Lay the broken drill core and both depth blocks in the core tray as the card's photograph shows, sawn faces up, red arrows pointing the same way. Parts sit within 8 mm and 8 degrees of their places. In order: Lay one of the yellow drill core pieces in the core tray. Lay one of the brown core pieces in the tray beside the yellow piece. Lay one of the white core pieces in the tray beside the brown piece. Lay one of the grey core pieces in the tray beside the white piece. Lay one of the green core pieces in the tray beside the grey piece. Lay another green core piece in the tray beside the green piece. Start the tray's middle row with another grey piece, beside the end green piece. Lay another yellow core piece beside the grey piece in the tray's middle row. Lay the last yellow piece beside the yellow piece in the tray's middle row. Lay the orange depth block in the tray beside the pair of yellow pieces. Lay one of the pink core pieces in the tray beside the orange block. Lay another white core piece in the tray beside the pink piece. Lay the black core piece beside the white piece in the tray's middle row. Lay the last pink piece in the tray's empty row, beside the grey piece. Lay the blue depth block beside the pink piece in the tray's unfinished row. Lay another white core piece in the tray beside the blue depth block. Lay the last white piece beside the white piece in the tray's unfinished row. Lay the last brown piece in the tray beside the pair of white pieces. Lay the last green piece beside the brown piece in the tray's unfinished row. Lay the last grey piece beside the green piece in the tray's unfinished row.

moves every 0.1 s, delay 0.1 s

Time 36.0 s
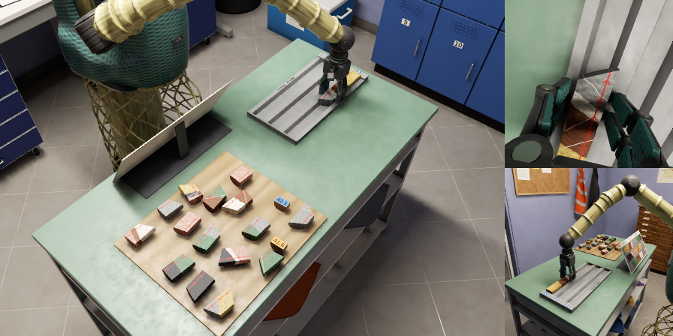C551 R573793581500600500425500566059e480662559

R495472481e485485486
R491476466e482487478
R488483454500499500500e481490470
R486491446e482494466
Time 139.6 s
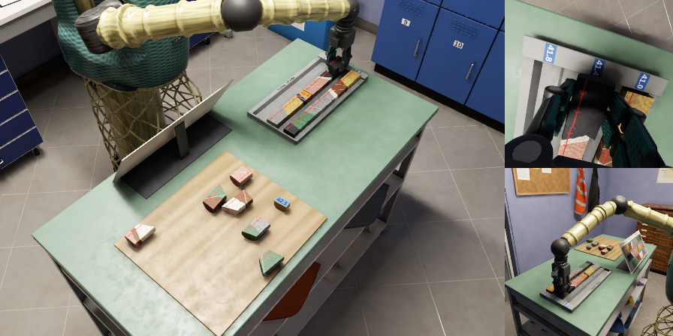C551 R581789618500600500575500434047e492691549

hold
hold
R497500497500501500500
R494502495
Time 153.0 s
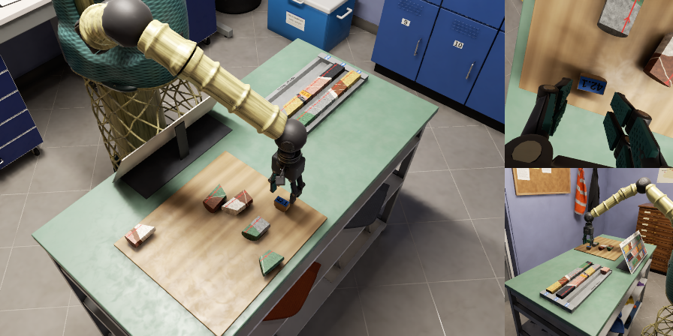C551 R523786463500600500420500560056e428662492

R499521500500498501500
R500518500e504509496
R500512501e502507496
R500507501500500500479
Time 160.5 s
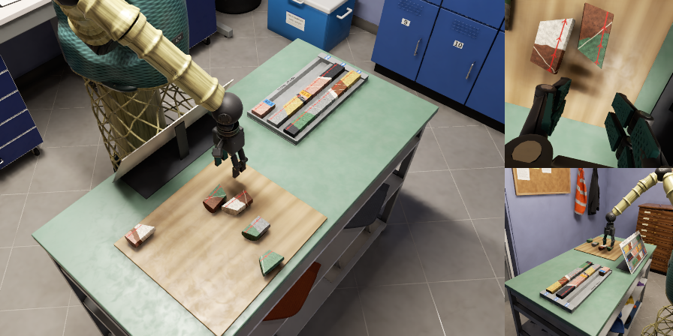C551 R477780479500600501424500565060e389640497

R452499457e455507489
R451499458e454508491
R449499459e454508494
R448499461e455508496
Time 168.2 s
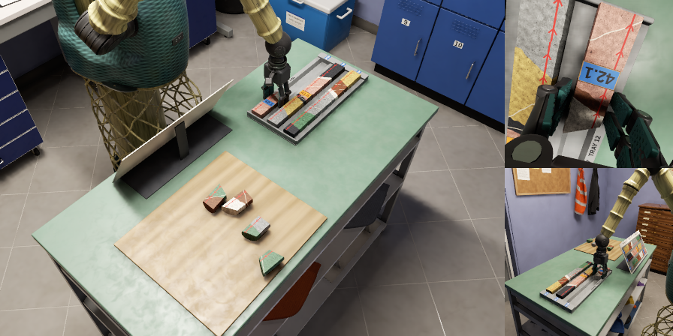C551 R521796577501600500425501566059e460635573

R500498500
R500489500e492494495
R500478499500500500496
R499472490
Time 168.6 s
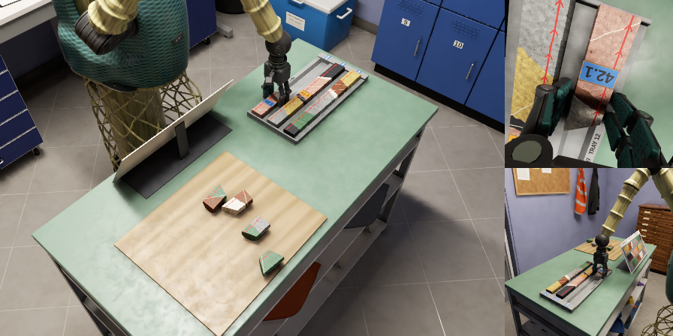C551 R521792577501600500425501566059e456632571

R498471479
R496476463500501501500
R494482448500502501500e479493464
R492490440
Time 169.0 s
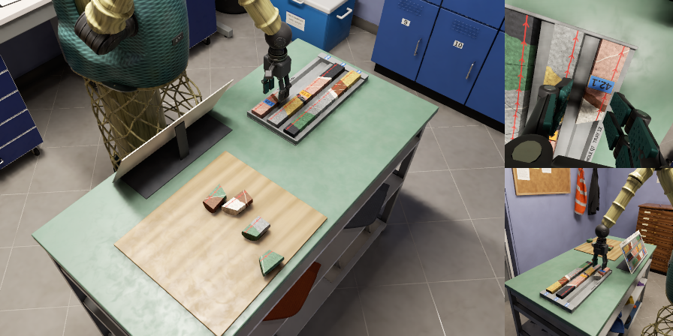C551 R520781565500600500426500567055e447627561

R490497436500501500500
R489500436500502500500e485504461
R488500436e484505461
R486500435499502500500e483506463
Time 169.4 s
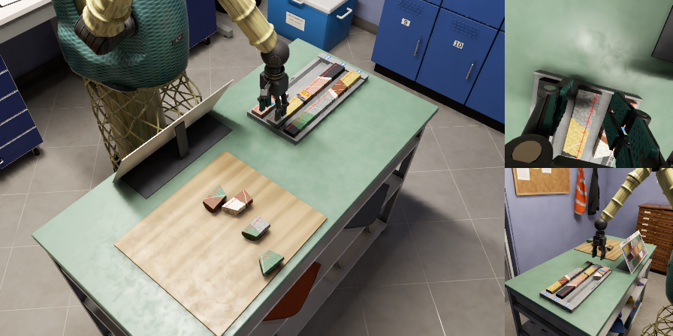C551 R515779537500600501427500569055e439629542

R484500436e482506465
R483500437499501500500e481507466
R482500438499502500500e480508467
R481500438e480509468
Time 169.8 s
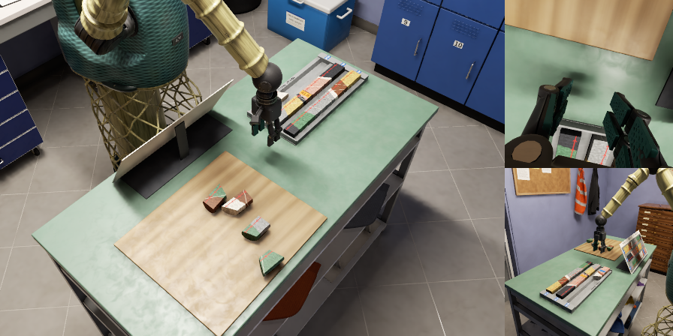C551 R509779512501600501429500570055e432631529

R480500438499501501500e480510469
R479502438499502500500e480512469
R478505439499502500500e480513470
R479507446e484514474
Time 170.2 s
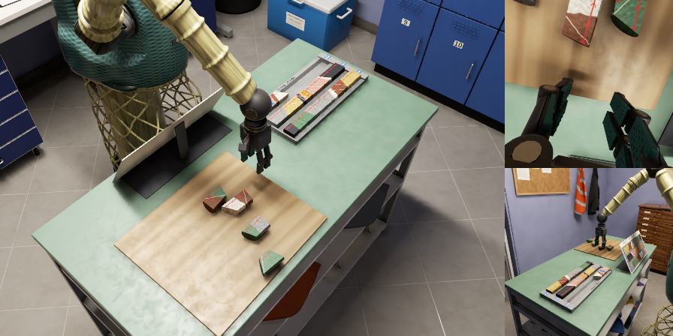C551 R499780481501600501431500572055e420637510

R481509455499501500500e488513478
R487508470e493510485
R493505484499501500500
R498503495
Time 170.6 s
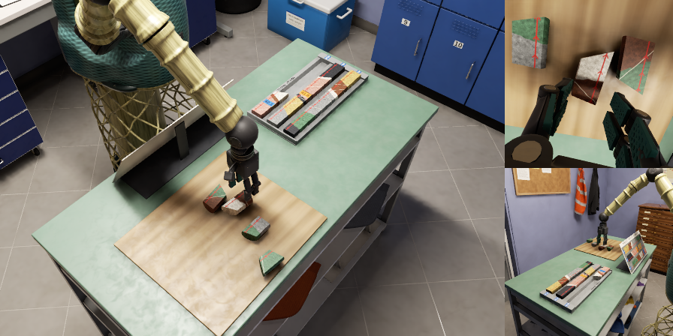C551 R492784463501600501432500573055e416642503

R500500499
hold
hold
hold
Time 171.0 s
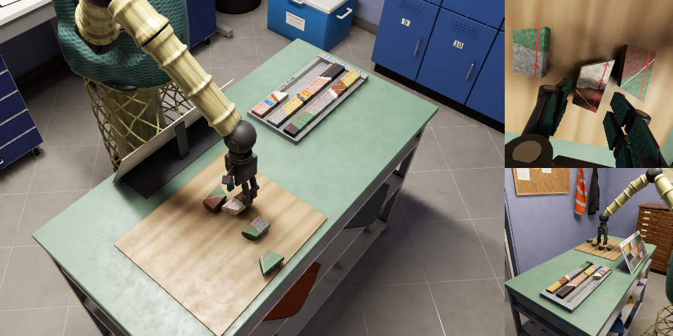C551 R491784462501600500432500573055e416642503

hold
R501500502
hold
hold
hold
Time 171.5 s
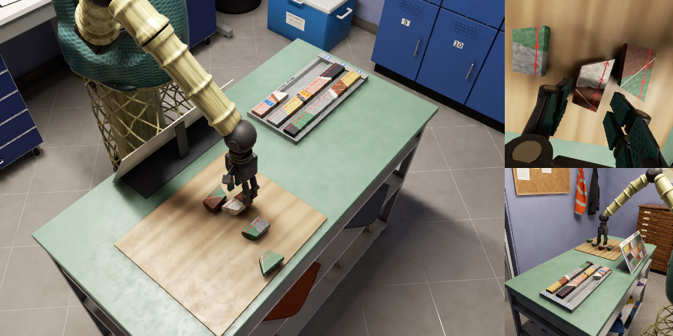C551 R491784463501600500432500573055e416642503

R501508500500500500504
R501517500500500501500
R501521500
R501518501
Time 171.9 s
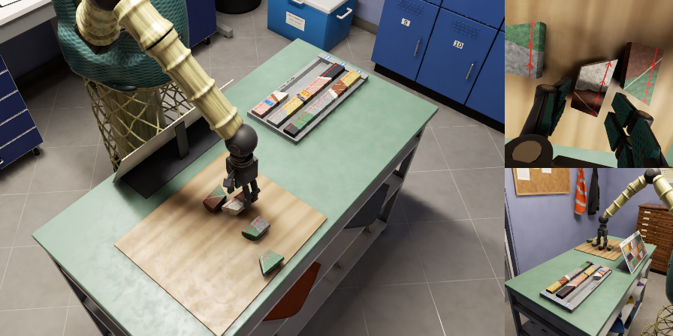C551 R492791462499600500432499573059e420645502

R500512501e503507494
R499507501500500499480e499505495
R500504500e500503498
Re501501500
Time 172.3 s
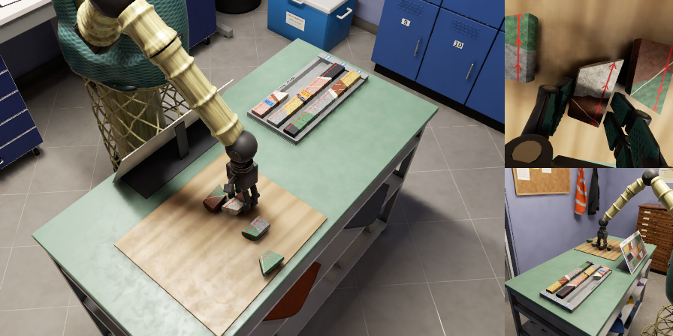C551 R492795463500600500432500574047e421648500

hold
R500498501
R500491500
R500481500
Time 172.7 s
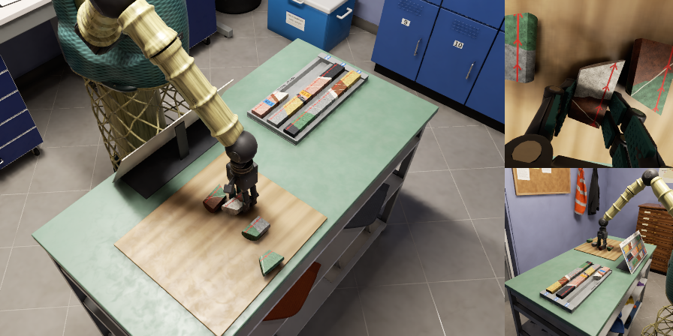C551 R492794462500600500432500573047e421647501

R500472501e488487507
R501466503e487485509
R503470510e491485512
R507477519500499501500e498486515
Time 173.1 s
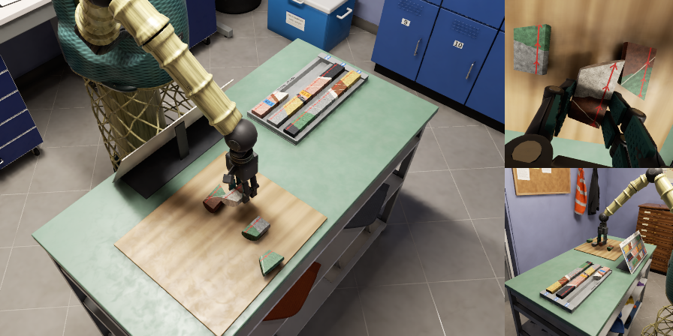C551 R492781464501600500432500573047e415640505

R512485534e507485520
R516490548500499501500e514485525
R519495556e518486529
R521497558500499500500e520488530
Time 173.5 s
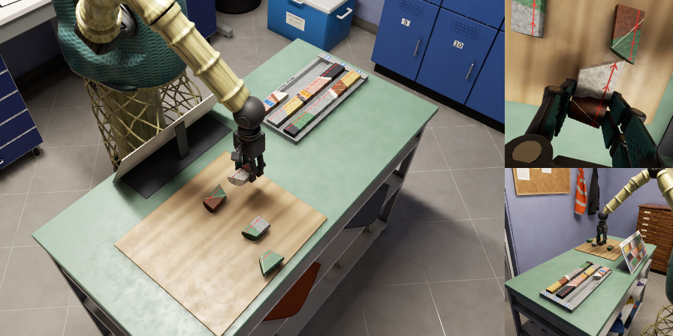C551 R499777483500600500431500572047e421634516

R521499559e521489530
R520499560500498500500e521491530
R520499560
R520499560501499500500
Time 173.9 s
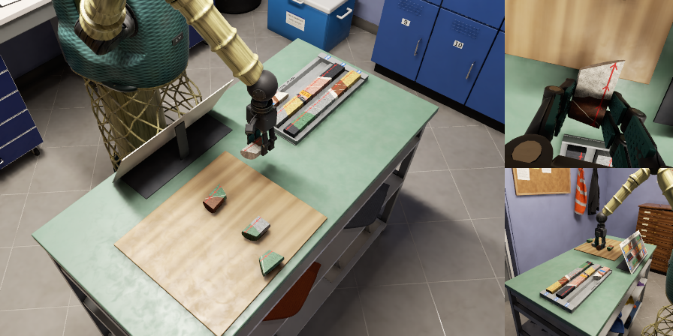C551 R508777509500600499429500571047e431630530

R521499560501499500500e520495531
R521499559e519497531
R521499559501498499500e519497533
R521499560e519498534
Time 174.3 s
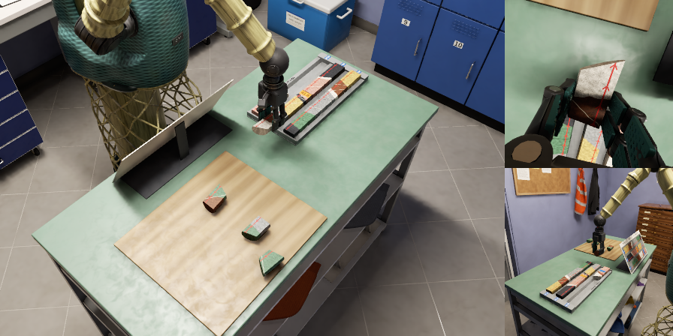C551 R516777532499600500429500570047e438628542

R521498560500499500500e518499534
R521499560500499500500e518501534
R521499559501499500500e518503534
R521500560501498500500e518504535
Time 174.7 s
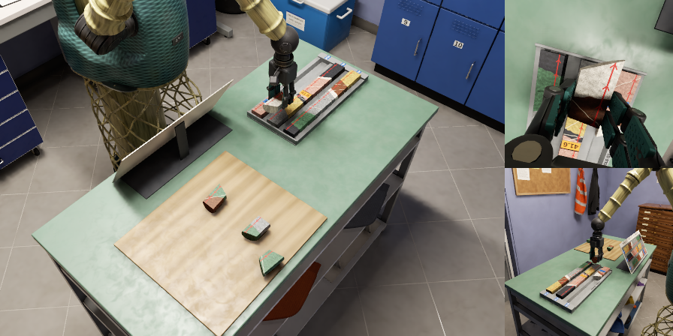C551 R526777562499600500427500568047e449628562

R521503559e518507534
R520507558e519509534
R518511552501499499500e520512522
R515513544e519515504
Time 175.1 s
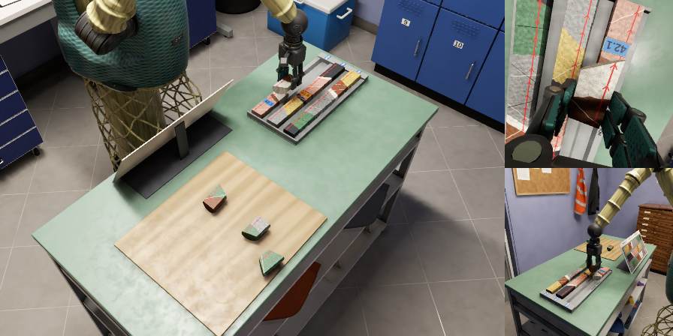C551 R534779584499600500426500567047e455631574

R511511530500499499500e515514493
R506510516500499500500e511511494
R503515507e512512493
R500522502e513514494
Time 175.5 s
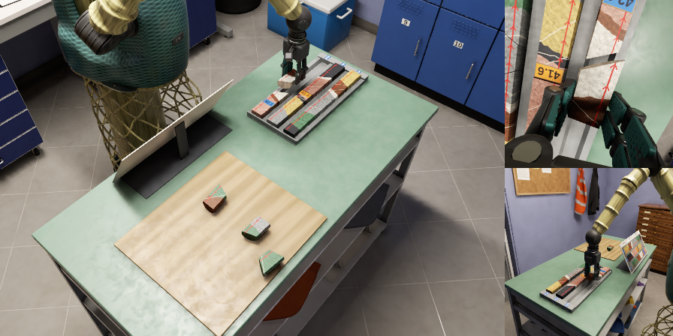C551 R538786596500600500425500566047e463638574

R500520500e511512495
R500512500e507508495
R499504500
hold
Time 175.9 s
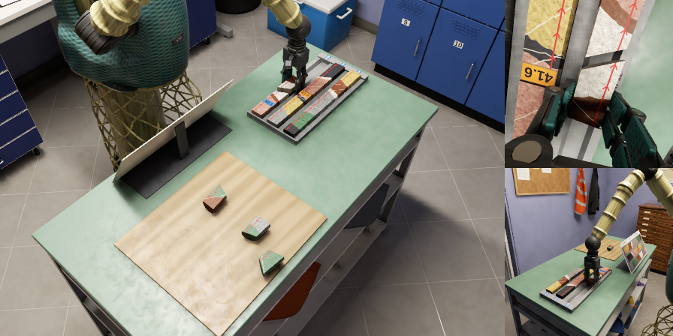C551 R538793596500600500425500566047e467642572

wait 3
R500499500
hold
R500499499
hold
hold
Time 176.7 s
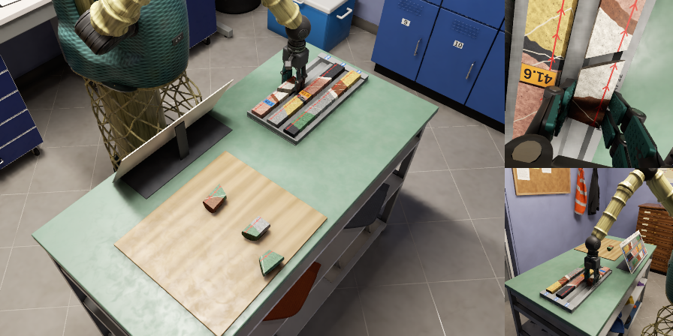C551 R538793596500600500425500566047e467642572

hold
R496502498
R493505495
R495505495
R497505497500500500512
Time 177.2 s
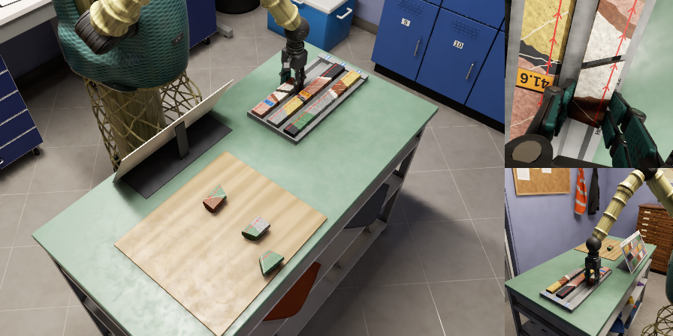C551 R536794594500600500425500566047e467642572

hold
hold
hold
R500498500
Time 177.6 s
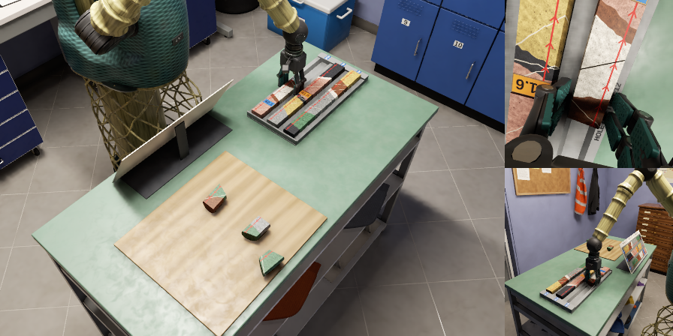C551 R536795594500600500425500566059e467642572

R500489500
R499478498
R497472490e482485486
R494471480
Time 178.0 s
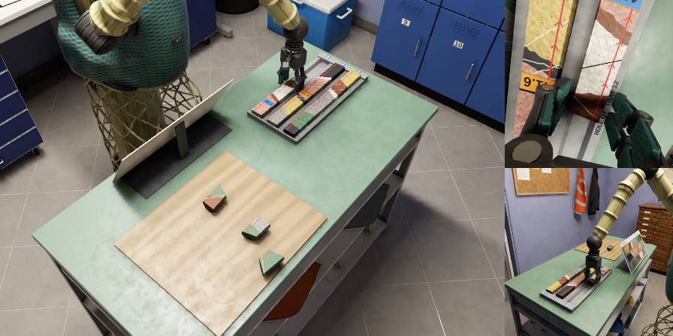C551 R535789593500600500425500566059e462638569

R490476464501499500500
R486483451e475489463
R482491443500499500500e476493460
R480497440e477496460
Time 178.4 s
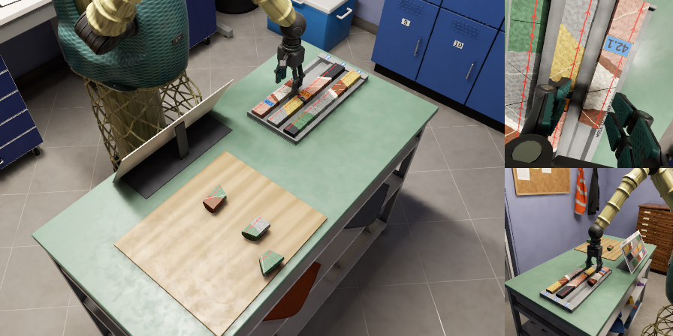C551 R531780579501600501424500566059e454633559

R478499439499498501500e477498461
R477500439e476499462
R476500439500499500500e474500463
R474500440500499500500e472500464
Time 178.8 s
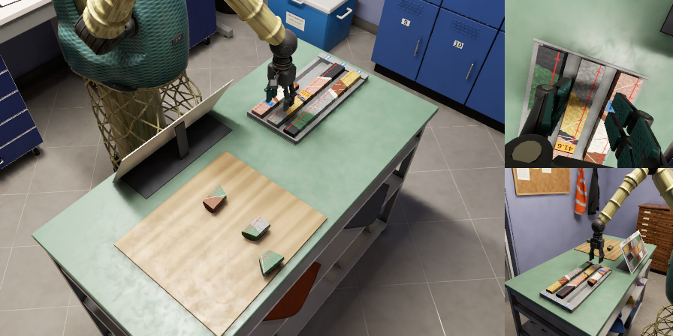C551 R521779549500600501423500564059e440632536

R473499441e470501465
R472500442499499500500e469502467
R471500443e469503469
R470499443499499501500e467504470
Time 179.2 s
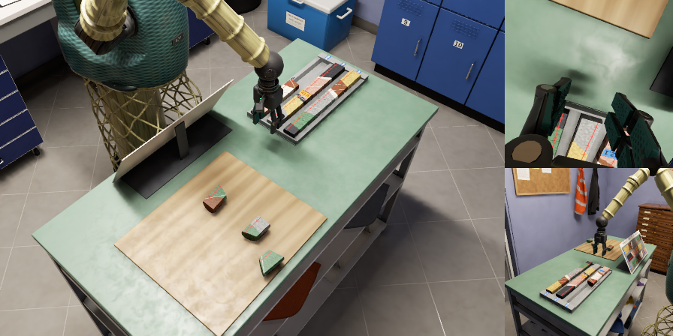C551 R510779526501600501422500563059e429633524

R469499443499498501500e466505471
R468500444e465506472
R467500445499499500500e464507474
R466501445499499500500e464508476
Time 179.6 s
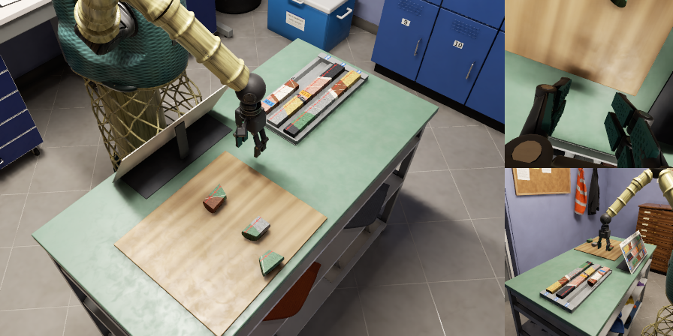C551 R496779500500600501421500561059e413635509

R465502446e464509477
R465504448499499501500e466511478
R467506454e471511481
R472508461499499500500e476510485
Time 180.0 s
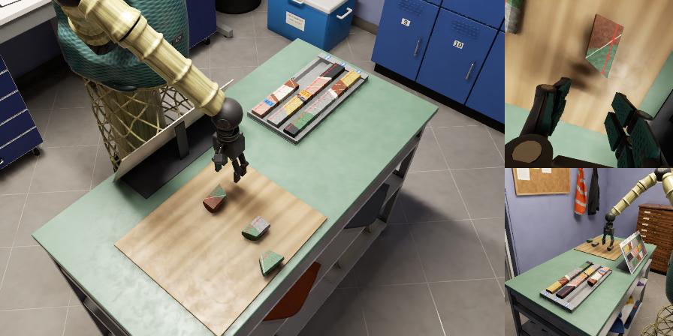C551 R479781474500600501420500559059e393642496

R481507474e485508490
R489505485
R496502494499500501500
hold
